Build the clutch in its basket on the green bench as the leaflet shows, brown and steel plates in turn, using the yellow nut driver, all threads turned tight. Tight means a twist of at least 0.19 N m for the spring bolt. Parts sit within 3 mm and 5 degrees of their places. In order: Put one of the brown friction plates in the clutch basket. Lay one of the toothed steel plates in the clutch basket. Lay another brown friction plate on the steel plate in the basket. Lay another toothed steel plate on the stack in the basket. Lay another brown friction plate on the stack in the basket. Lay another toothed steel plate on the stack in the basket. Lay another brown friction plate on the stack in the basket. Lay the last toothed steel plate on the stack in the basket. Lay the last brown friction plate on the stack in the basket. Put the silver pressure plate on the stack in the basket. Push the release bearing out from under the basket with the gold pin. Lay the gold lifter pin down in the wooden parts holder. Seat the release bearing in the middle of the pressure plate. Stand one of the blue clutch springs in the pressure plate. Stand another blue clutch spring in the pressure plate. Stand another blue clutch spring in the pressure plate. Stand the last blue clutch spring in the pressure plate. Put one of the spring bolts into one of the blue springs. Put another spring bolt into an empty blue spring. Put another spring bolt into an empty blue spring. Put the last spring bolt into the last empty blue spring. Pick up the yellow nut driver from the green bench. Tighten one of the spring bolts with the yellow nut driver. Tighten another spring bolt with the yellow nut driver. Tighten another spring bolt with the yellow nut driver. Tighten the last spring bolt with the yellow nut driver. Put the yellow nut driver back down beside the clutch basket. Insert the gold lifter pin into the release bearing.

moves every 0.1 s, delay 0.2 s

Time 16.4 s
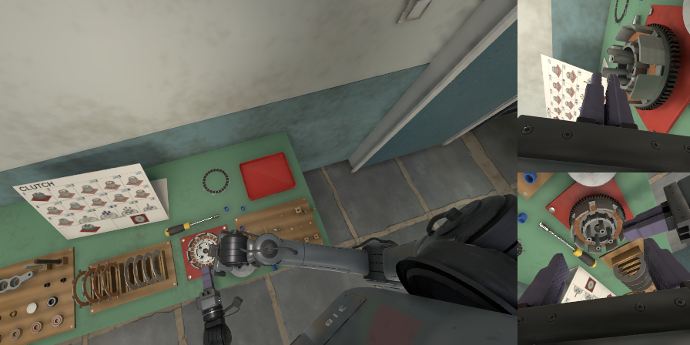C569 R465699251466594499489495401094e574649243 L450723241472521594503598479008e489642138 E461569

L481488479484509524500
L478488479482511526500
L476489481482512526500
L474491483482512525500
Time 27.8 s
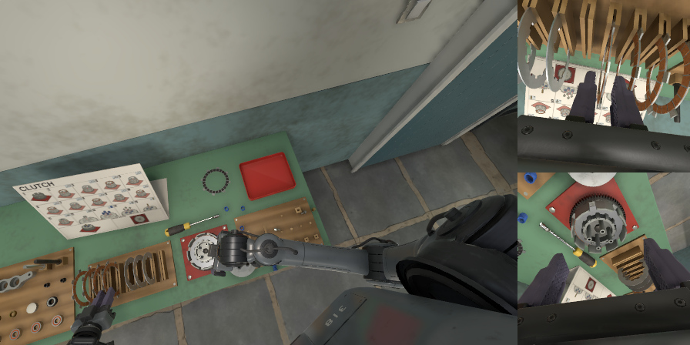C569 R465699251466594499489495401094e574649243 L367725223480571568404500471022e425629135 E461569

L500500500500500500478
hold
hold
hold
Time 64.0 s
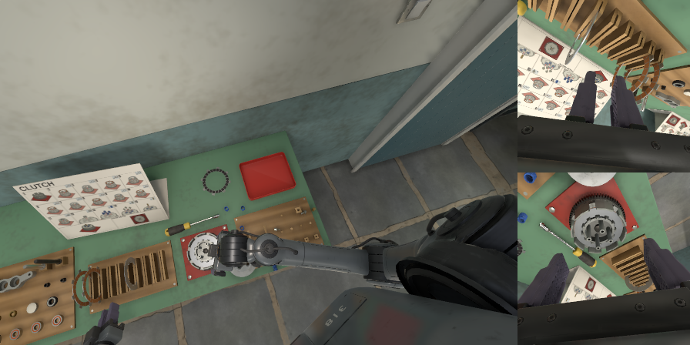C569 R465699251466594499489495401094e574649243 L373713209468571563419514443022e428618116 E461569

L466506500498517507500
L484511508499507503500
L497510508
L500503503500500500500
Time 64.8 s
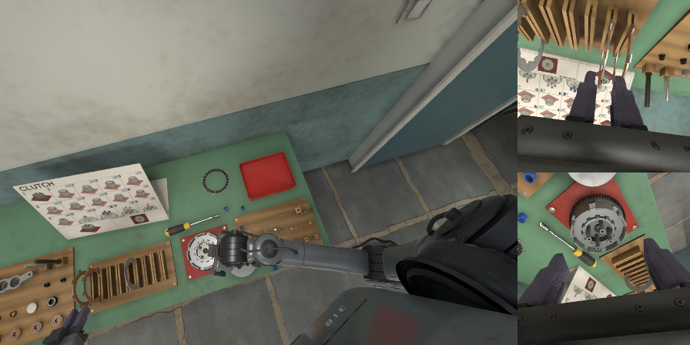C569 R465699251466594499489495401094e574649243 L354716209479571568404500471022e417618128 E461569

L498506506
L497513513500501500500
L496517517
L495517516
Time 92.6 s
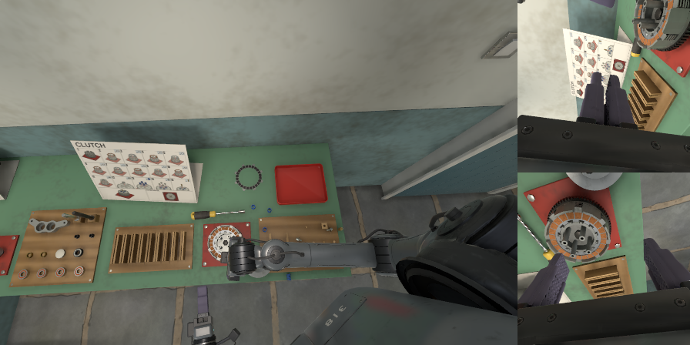C569 R484710256482598504501504400091e583646262 L455702235489523597481595475022e486627123 E461569

R535535493506495489500 L494492493491523522540
R516527499503498495500 L493492493492523522540
R505515501 L493492493493524521528
L493493492493524522500
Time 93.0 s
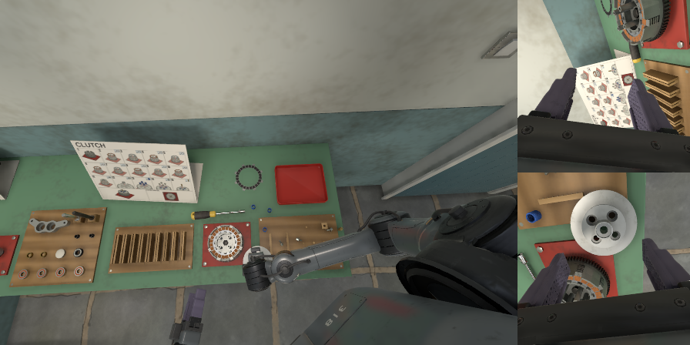C569 R499726253499599512510512401091e583645271 L452698232513537592443578477080e465621115 E461569

R500500499 L494493492493524522500
L494494492493523522500
L492494492493523522500
L492494492493524522500
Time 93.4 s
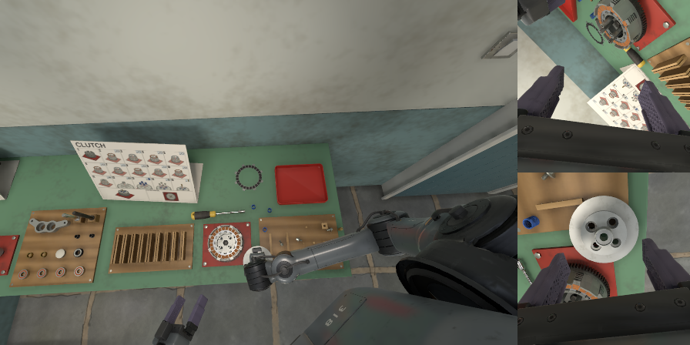C569 R500727253499599512510512401091e583645271 L449695229529554579415552496093e446614114 E461569

L492494492494524521500
L492494491494523521500
L492494491494523521500
L491494492494522520500
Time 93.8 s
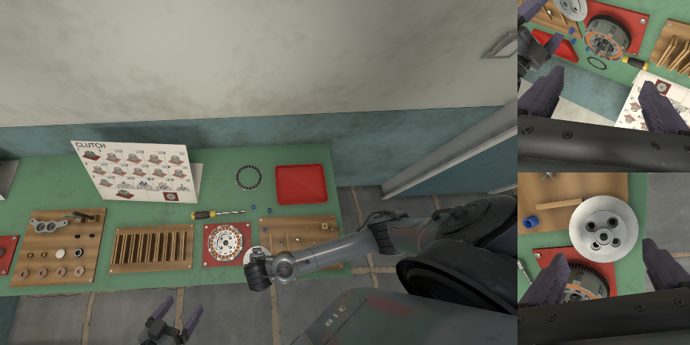C569 R500727253499599512510512401091e583645271 L446692225534571561406523525093e430606117 E461569

L493495494495517516500
L496497496497512510500
L498499498499506505500
hold
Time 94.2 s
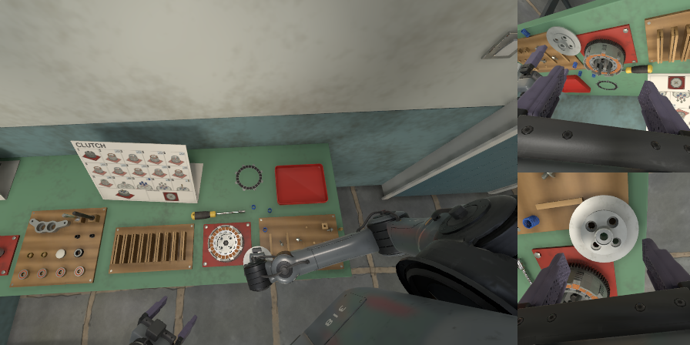C569 R500727253499599512510512401091e583645271 L443690222530583547413503549093e422602120 E461569

hold
R500509501
R500519502
R499528503
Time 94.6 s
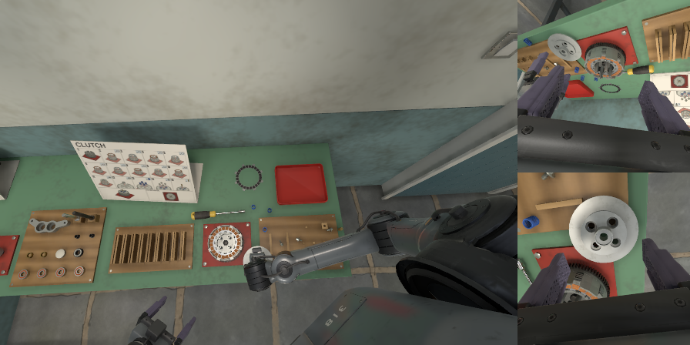C569 R500728253499599512510512401091e582645271 L443690222529583547413502550093e422602120 E461569

R499532504
R500529504
R500522502
R501514501
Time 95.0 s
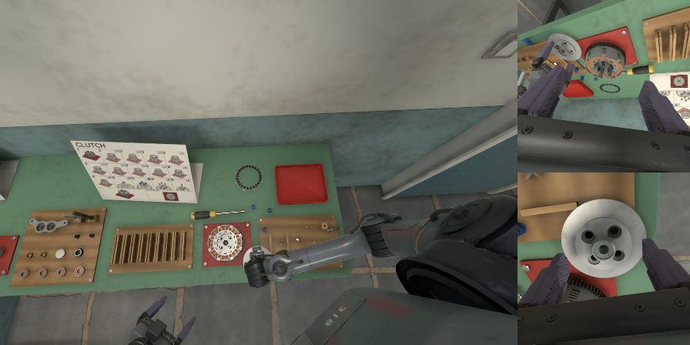C569 R499741254499599512510512401091e578646269 L443690222529583547413502550093e422602120 E461569

R500508501
R500504501
hold
hold
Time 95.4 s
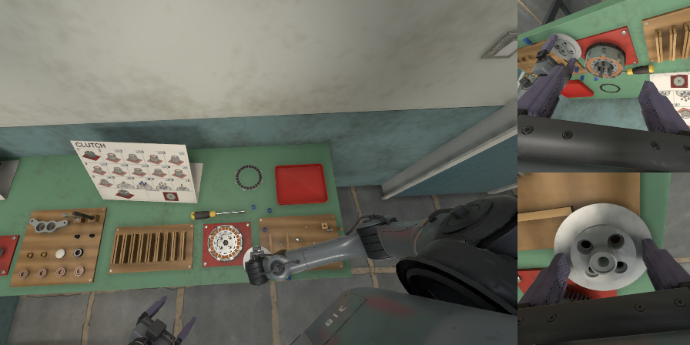C569 R499746255499599512510512401091e576646269 L443690222529583547413502550093e422602120 E461569

R500500500500499500460
R500500500500499500460
R500500500500500500460
R500500500500500500460
R500500500500500500460
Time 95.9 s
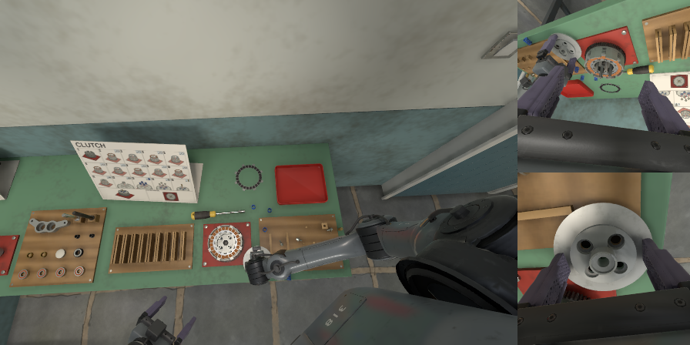C569 R499746255499599512511512401081e576646269 L443690222529583547413502550093e422602120 E461569

R500500500500500500490
R500500500500500500490
R500500500500500500490
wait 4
R500491500
R500480500
R500468500500502501500
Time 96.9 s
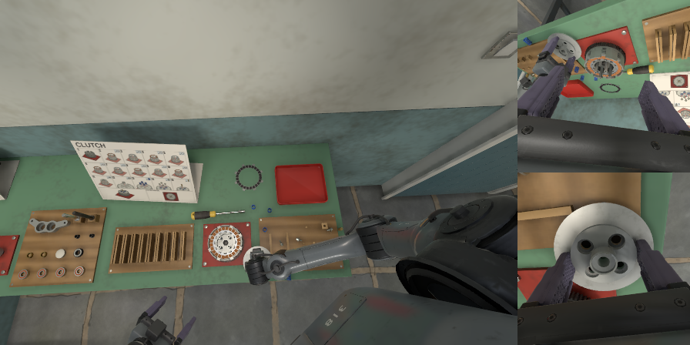C569 R499744255499599512511512401077e577646269 L442690222529583547413502550093e422602120 E461569

R500457498501504503500
R498449496502507505500
R493446497503511507500
R479450504501511507500
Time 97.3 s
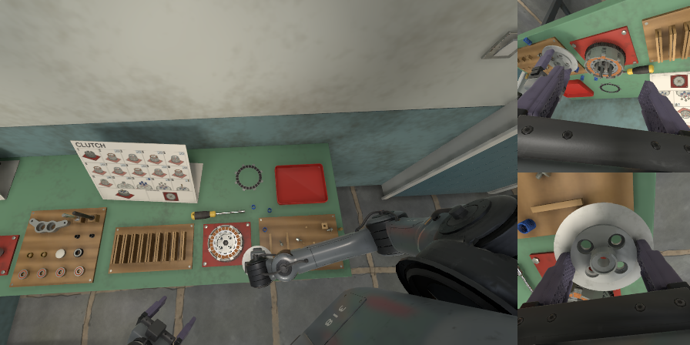C569 R499726254495599513504513401077e584644273 L443690222529583547413502550093e422602120 E461569

R465459514498507504500
R454478523495501500500
R452497530494496496500
R455510532493493494500
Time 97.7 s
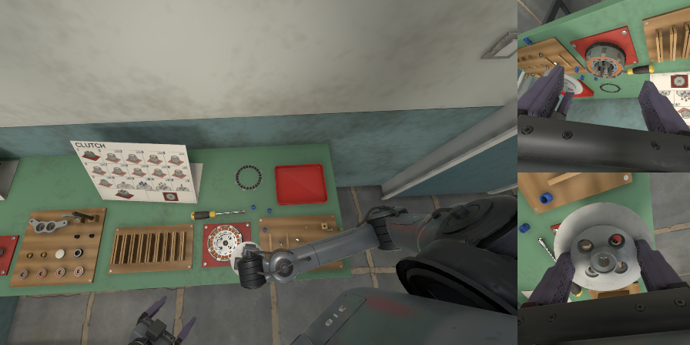C569 R485709259491599511493511401077e579646269 L443690222529583547413502550093e422602120 E461569

R460517530493492494500
R472522521495494495500
R484523511498496497500
R494519505
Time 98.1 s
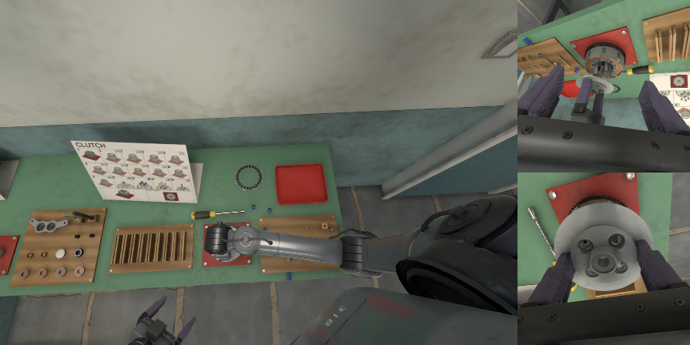C569 R469716271499600500504500400077e558647258 L442690222529583547413502550093e422602120 E461569

R499513502
hold
R500501500
hold
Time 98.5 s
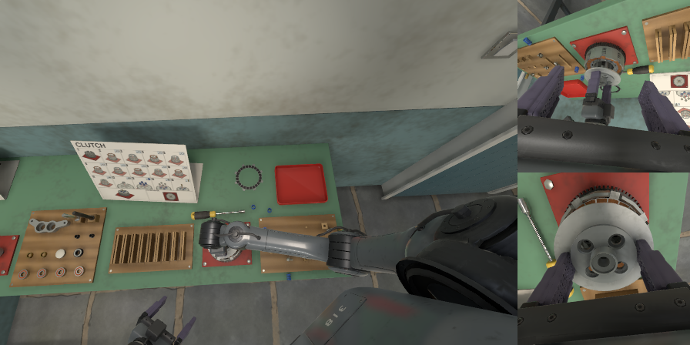C569 R467723272500600500505500400077e554647259 L443690222529583547413502550093e422602120 E461569

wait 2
R500501500
R500502500
R500504500
R499505500499499500500
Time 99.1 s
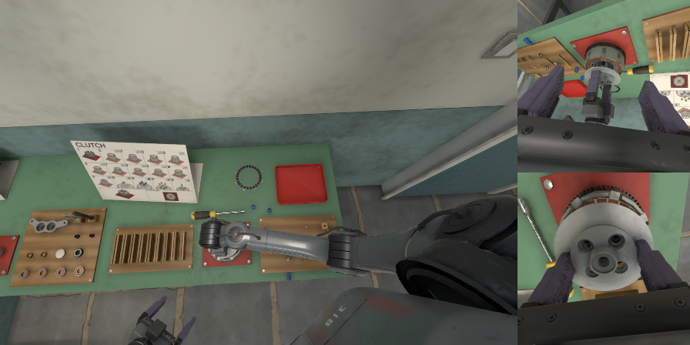C569 R467723272500600500505500400077e554647260 L443690222529583547413502550093e422602120 E461569

R499505500
R500505500500500500500
R500505500
R500505500
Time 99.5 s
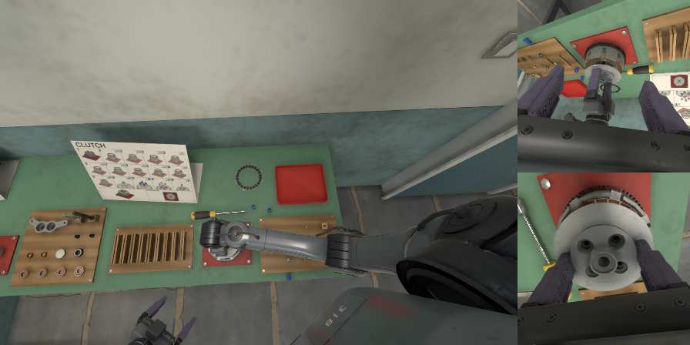C569 R467725272500600500506500400077e553647260 L443690222529583547413502550093e422602120 E461569

R500505500
R500505500
R500505500
R500505500
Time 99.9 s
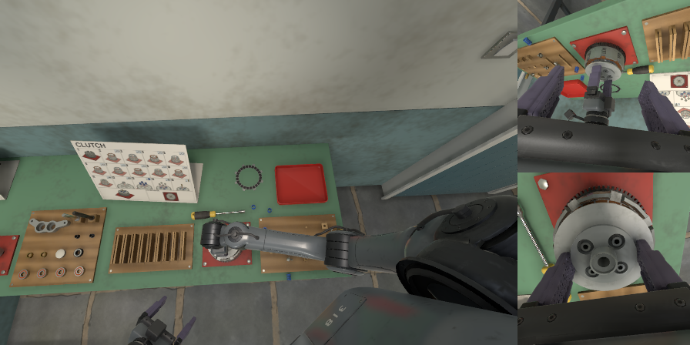C569 R467728272500600500506500400077e553647260 L443690222529583547413502550093e422602120 E461569

R500505500
R500505500
R500505500
R500505500
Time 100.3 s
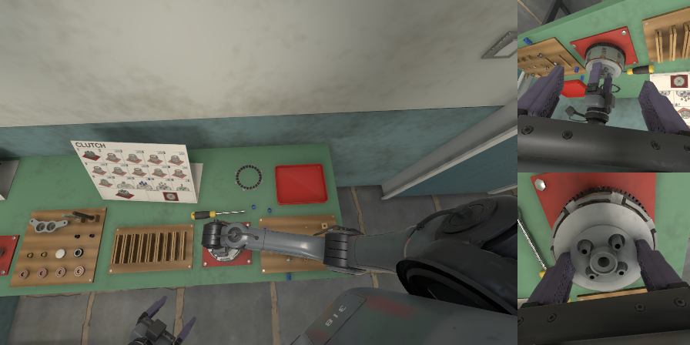C569 R467730272500600500506500400077e552646260 L443690222529583547413502550093e422602120 E461569

R499503500
R500502500
R500502500
R500499500
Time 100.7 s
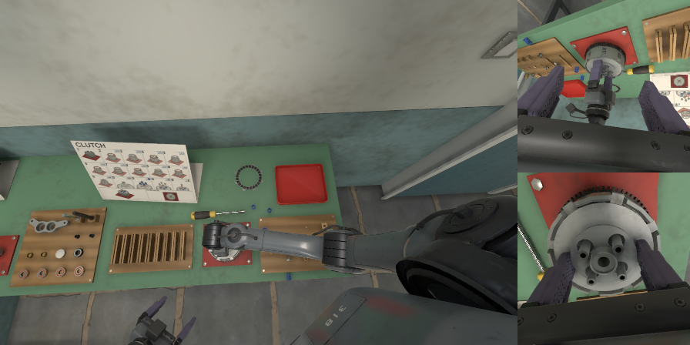C569 R467732272500600500506500400077e551646260 L443690222529583547413502550093e422602120 E461569

hold
hold
R500500500
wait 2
R500500500500500500510
R500500500500500500505
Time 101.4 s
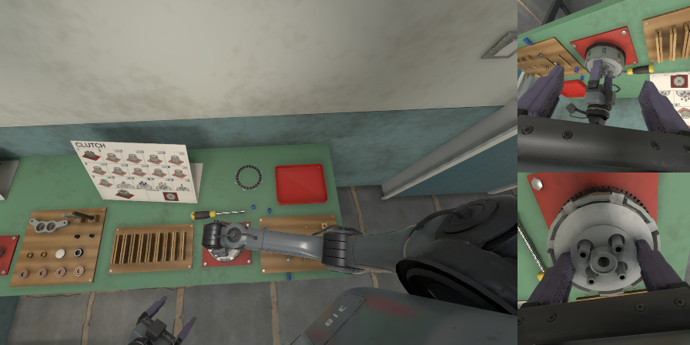C569 R467732272500600500506500400077e551646260 L443690222529583547413502550093e422602120 E461569

hold
hold
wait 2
R501499500 L501501499
R501492500 L504507494502501501500
